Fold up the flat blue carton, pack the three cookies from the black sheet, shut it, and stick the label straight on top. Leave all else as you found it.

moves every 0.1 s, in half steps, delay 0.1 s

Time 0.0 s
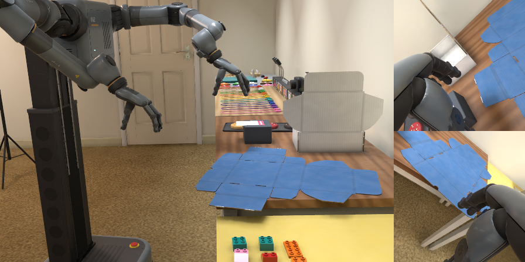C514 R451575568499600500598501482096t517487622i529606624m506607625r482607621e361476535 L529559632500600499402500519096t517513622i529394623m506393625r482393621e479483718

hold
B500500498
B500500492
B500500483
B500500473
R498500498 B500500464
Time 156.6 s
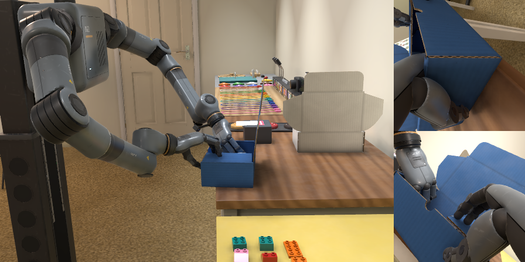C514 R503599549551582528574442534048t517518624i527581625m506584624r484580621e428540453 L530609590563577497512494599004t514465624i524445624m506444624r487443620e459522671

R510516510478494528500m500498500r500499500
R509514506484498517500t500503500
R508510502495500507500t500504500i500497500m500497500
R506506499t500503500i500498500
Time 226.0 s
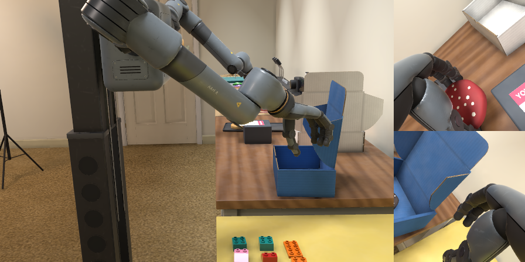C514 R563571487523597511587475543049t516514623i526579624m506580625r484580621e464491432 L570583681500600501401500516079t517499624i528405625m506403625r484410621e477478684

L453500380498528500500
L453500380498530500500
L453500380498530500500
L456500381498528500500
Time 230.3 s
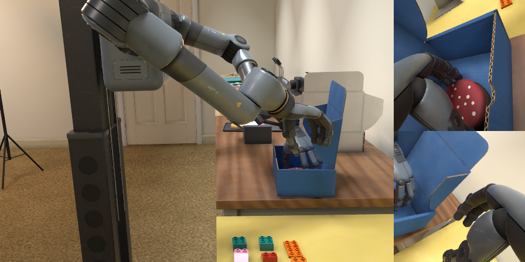C514 R563571487523597511587475543049t516514623i526579624m506580625r484580621e464491432 L572607540500600500453500588090t517505624i528400625m506398625r483404621e534520638

hold
hold
hold
L500474500
L500448500t500501500i500499500
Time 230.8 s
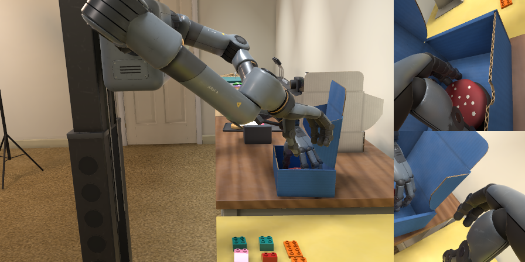C514 R563571487523597511587475543049t516514623i526579624m506580625r484580621e464491432 L572606540500600500453500588093t517508623i529399625m506398625r483399621e534518639

L500424502e511442516
L496416507e508436522
L489422524500498500500e497442536
L476440546500494502500r500499500
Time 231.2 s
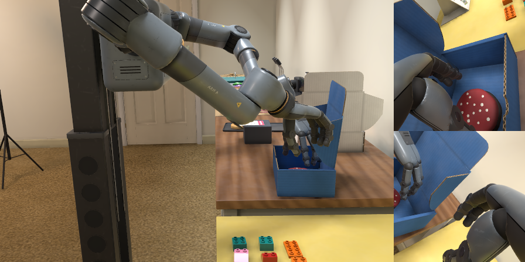C514 R563571487523597511587475543049t516514623i526579624m506580625r484580621e463491432 L571590541500600500453500588094t517509623i529399625m506398625r483398621e535507644

L462464578500490502500
L449484600500488500500
L445494611500486500500
L447496614500484502500m500499500
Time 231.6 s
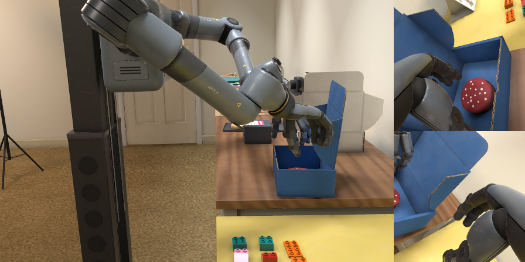C514 R563571487523597511587475543049t516514623i526579624m506580625r484580621e463491432 L563583559500600500447501585094t517509623i529399625m506398625r482398621e523503663

L451498615502484502500
L454500617502486500500e404460573
L460500620502486500500e398450561
L465498622500484502500t500501500i500499500e397446545
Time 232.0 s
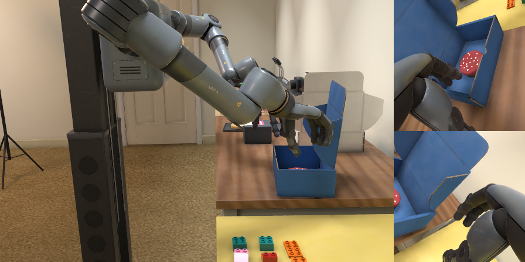C514 R563571487523597511587475543049t516514623i526579624m506580625r484580621e464491432 L554582581501600500438500579094t517509623i529399625m506397625r482398621e508497676

L469500622500484502500e397440534
L473500623500484502500
L479500624502482502500i500499500
L481500625502482500500r500499500
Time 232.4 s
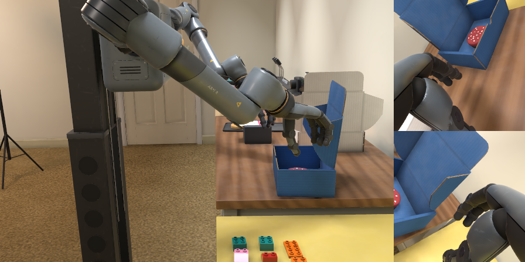C514 R563571487523597511587475543049t516514623i526579624m506580625r484580621e464491432 L547582611500600499428501570095t516510623i529398625m506397625r482398621e481482685

L485502626500482500500
L489504626500480500500
L494504623502480500500
L498504624502480500500m500499500
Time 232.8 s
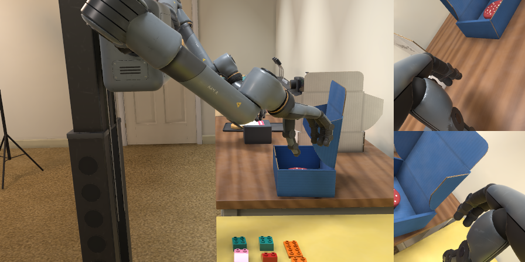C514 R563571487523597511587475543049t516514623i526579624m506580625r484580621e463491432 L544582638500600500419500559095t516509623i529399625m506397625r482397621e467473683

L500504624500478502500
L501504627500478502500
L501504627500478500500
L503504627502478500500t500501500i500498499r500499500
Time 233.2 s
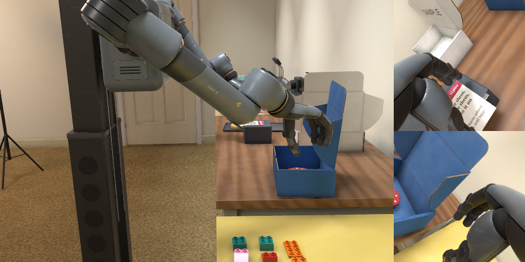C514 R563571487523597511587475543049t516514623i526579624m506580625r484580621e463491432 L544583661499600499412500547095t516509623i529399625m506396625r482397621e464471682

L502504625502478500500
L502504625502478500500
L503502625500478500500
L502506621500478500500
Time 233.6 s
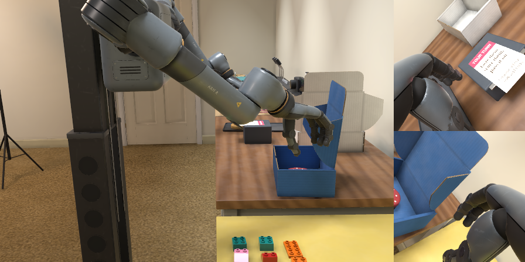C514 R563571487523597511587475543049t516514623i526579624m506580625r484580621e463491432 L545584692500600500405500530095t516510623i528401626m506396625r482396621e466472683

L502518604502482498500
L500532584502486500500
L502552551502490500500
L501570527m500499500
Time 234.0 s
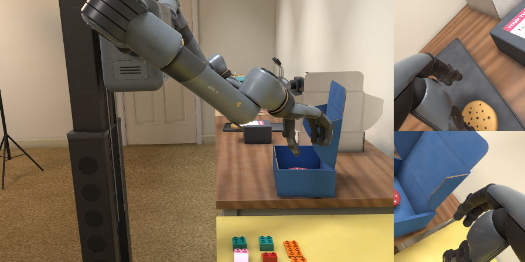C514 R563571487523597511587475543049t516514623i526579624m506580625r484580621e464491432 L545589713500600499402500518095t516510623i528401626m506396625r482396621e473479685

L500570508
L498560502
L498536498
hold
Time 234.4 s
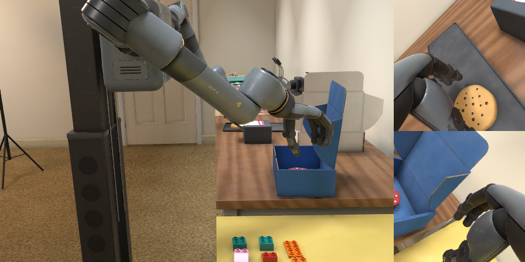C514 R563571487523597511587475543049t516514623i526579624m506580625r484580621e463491432 L546602715500600500401500517095t516510623i528401626m506396625r482396621e479486686

hold
hold
hold
hold
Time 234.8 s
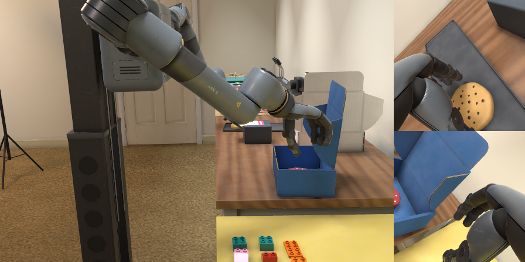C514 R563571487523597511587475543049t516514623i526579624m506580625r484580621e463491432 L546603715500600500401500517096t516510623i528401626m506396625r482396621e480486686

L504514499e516508499
L508528500
L513534498
L507534497
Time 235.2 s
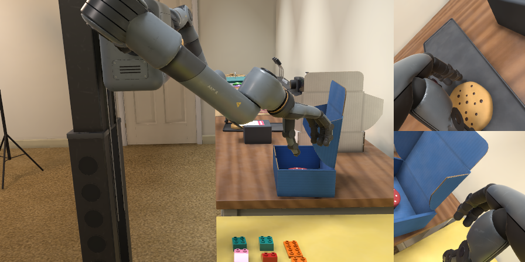C514 R563571487523597511587475543049t516514623i526579624m506580625r484580621e464491432 L547607715500600500401500517096t516510623i528401626m506396625r482396621e483488686

L504520499
hold
hold
Lt500494501i500499499m500503500r500502500
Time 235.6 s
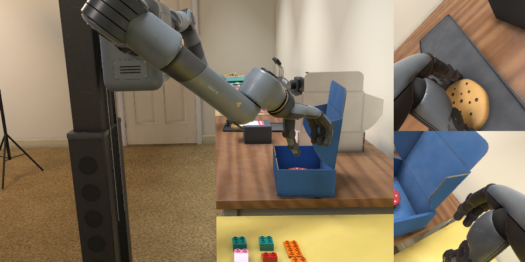C514 R563571487523597511587475543049t516514623i526579624m506580625r484580621e464491432 L547610715500600500401500517096t516510623i528401626m506395625r482396621e485492685

Lt500488501i500505499m500508500r501507500
Lt500486501i499508499m500512500r501511500
Lt500489500m500512500r501511500
Lt500503500i501494499m500512500r501511500
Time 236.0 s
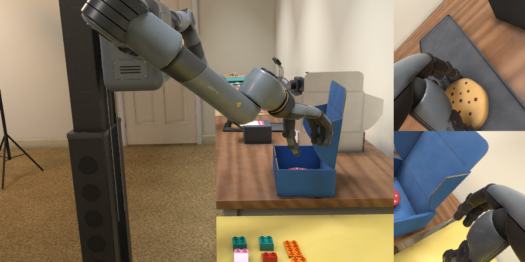C514 R563571487523597511587475543049t516514623i526579624m506580625r484580621e464491432 L548610715500600500401500517080t516501624i528405625m506403625r483405621e485492685

Lt501496501i500499501m500499500r500502500
Lt501490501i500502501
Lt501487501
Lt500492501m500502500
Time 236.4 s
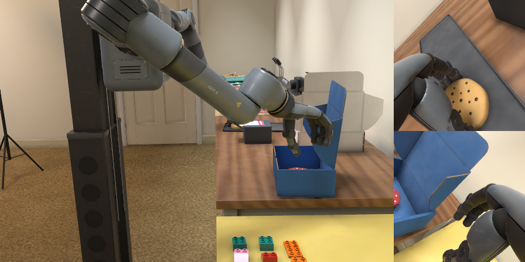C514 R563571487523597511587475543049t516514623i526579624m506580625r484580621e464491432 L548611715500600500401500516080t517500624i528404625m506402624r483409621e485492685

Li500505500m500504500
hold
hold
L500476500i500503501
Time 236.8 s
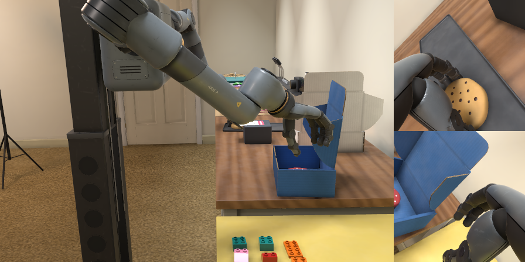C514 R563571487523597511587475543049t516514623i526579624m506580625r484580621e464491432 L548611715500600500401500516080t516500624i528404625m506403624r483409621e485492685

L500450500
L500426500
L499416496
L499420485500502500500
